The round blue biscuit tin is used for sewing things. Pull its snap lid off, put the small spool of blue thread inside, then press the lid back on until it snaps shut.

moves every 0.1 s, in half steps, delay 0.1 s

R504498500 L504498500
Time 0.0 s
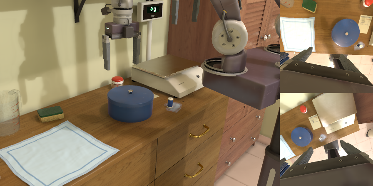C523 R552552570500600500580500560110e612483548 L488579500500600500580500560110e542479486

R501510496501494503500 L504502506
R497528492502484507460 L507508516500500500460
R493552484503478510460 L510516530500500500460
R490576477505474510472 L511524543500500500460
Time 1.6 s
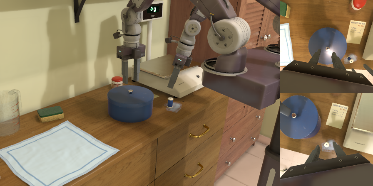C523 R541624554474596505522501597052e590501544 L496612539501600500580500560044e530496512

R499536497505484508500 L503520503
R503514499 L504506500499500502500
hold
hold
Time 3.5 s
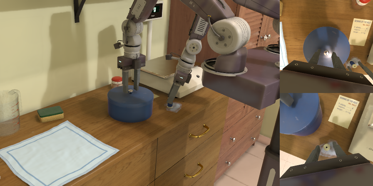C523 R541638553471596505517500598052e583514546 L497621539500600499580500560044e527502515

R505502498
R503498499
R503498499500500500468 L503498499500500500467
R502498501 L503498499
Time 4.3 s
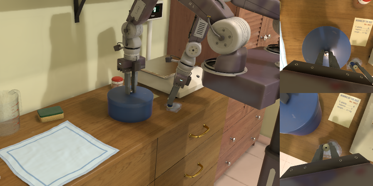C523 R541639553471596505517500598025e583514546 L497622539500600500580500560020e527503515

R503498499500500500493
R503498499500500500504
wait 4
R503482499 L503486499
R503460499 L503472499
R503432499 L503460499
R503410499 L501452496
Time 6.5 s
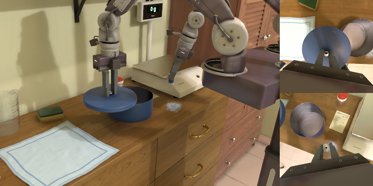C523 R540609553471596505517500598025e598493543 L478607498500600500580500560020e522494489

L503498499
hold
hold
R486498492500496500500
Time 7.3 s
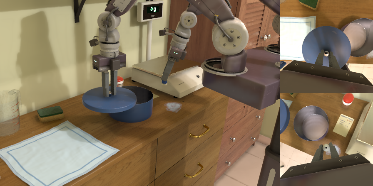C523 R525609547471596503510500599025e592499540 L477607498500600500580500560020e522494489

R401504457499488502500
R407524462499490502500
R421550467500492504500
R446578479
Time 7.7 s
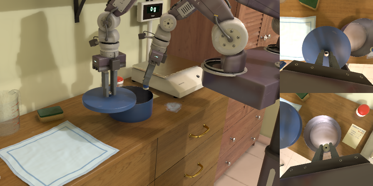C523 R508615540471596501504500600025e582516537 L477607498500600500580500560020e522494489

R471596491499498504500
R490590498
R497574501
R500552500
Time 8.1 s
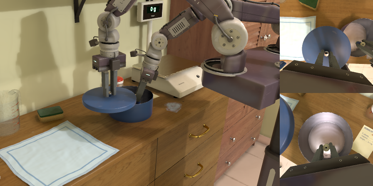C523 R503635539471596500503500600025e577533537 L477607499500600500580500560020e522494489

R500536500502500501517
R502516501
R503504499
hold
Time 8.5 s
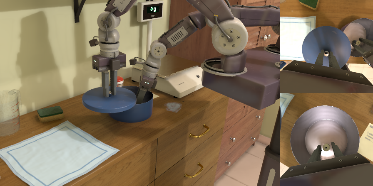C523 R503638539470596501503500600042e576537536 L477607498500600500580500560020e522494489

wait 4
R504498501
hold
hold
R504496500
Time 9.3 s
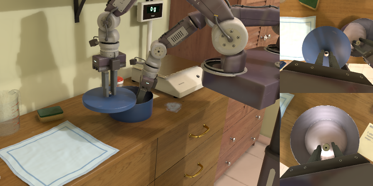C523 R503638539470596501503500600042e576537536 L477607498500600500580500560020e522494489

hold
hold
R506482500
R511464500
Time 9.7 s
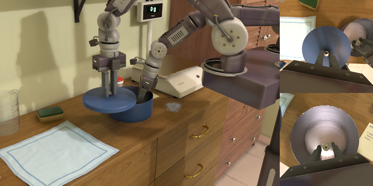C523 R503636539470595501503500600042e576536536 L477607498500600500580500560020e522494489

R515440499
R520420499 L504496501
R525406501 L509496514
R534402507 L517498532
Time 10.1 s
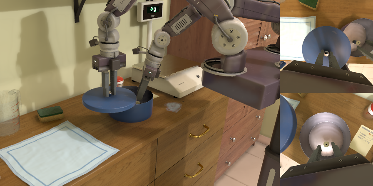C523 R507619539470595501503500600042e580520536 L478607500500600500580500560020e522494490

R554416521498504499500 L530498556
R575436533498508499500 L538496575
R589458543501512498500 L543496588
R595470548501514498500 L548498592
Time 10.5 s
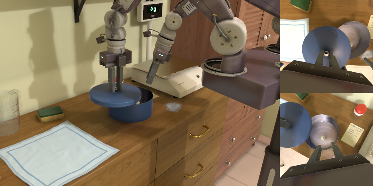C523 R520608545470595502508500600042e590501539 L485607514500600499580501560020e526493498

R593478547501514498500 L548498592
R588480545501514498500 L546500591
R570484536501512498500 L542514585
R549488523499508497500 L536530572
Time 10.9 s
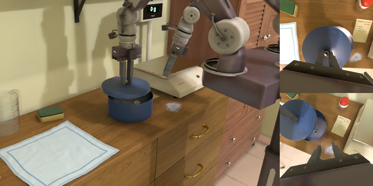C523 R538603554470595505518500598042e599491543 L495609535500600499580501560020e530494508

R527494513 L521542545
L511544517
L503536503
L503526499
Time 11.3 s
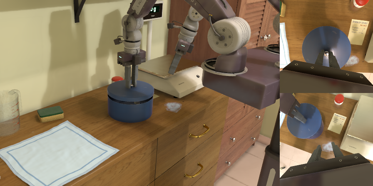C523 R540603555471596505519500598042e601489544 L497617539500600500580500560020e528500514

L503520499
L503520499
L503520499
L503520499
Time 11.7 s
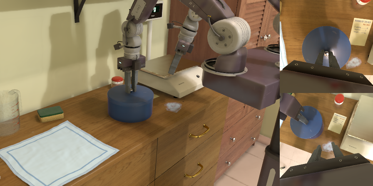C523 R540603555471596505519500598042e601489544 L497622539500600500580500560020e527503515

L502512501
hold
hold
R499500502
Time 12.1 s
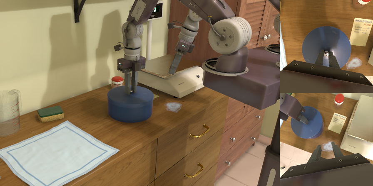C523 R541603555471596505519500598042e601490544 L497622539500600500580500560020e526503515

hold
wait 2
R497500503
hold
hold
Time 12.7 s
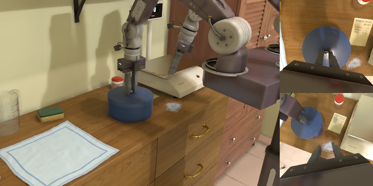C523 R540603555471596505519500598042e601490544 L497622539500600500580500560020e526503515

R499500502
hold
hold
L503506499
L503500499500500500518
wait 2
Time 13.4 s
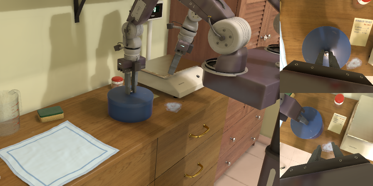C523 R540603556471596505519500598042e601490544 L496622539500600500580500560038e526503515

L504496500
L504492500
L504482500
L503468499
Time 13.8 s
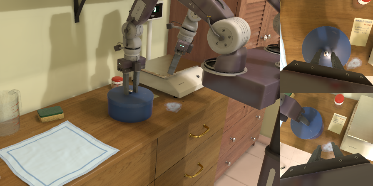C523 R540603556471596505519500598042e601490544 L497622539500600500580500560038e527502515

L502444501
L502426501
L503418499
L503420497
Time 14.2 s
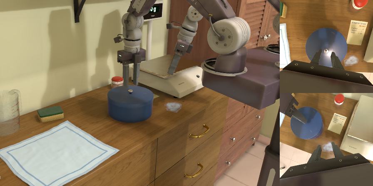C523 R540603556471596505519500598042e601490544 L496607539499600500580500560038e532494511

L503436499
L502456501
L502476501
hold
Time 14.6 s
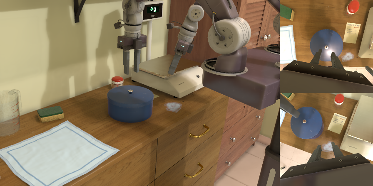C523 R540603556471596505519500598042e601490544 L496598539499600500580500560038e536489508

hold
hold
hold
hold
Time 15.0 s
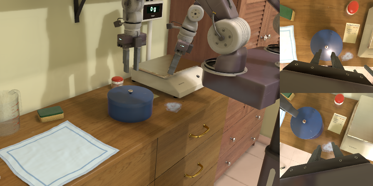C523 R540603556471596505519500598042e601490544 L496597539500600500580500560038e536489508

hold
hold
hold
hold
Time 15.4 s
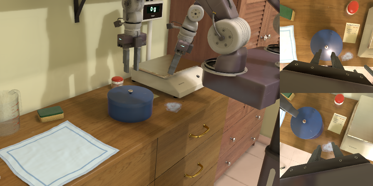C523 R540603556471596505519500598042e601490544 L496597539500600500580500560038e536489508

hold
hold
hold
hold
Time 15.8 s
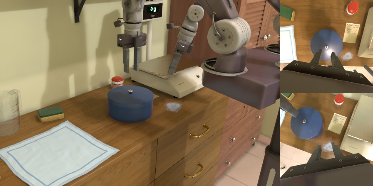C523 R540603556471596505519500598042e601490544 L496597539500600500580500560038e536489508

done
